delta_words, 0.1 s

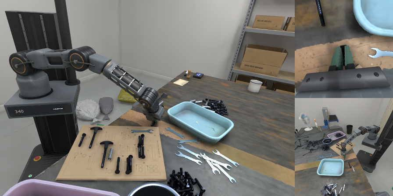R 77 515 748, 27 87 41, 85 -2 -52, 9. Camera 540, 3 46 88, 100 -6 0

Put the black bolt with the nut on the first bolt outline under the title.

R up 5 near 1 close 8
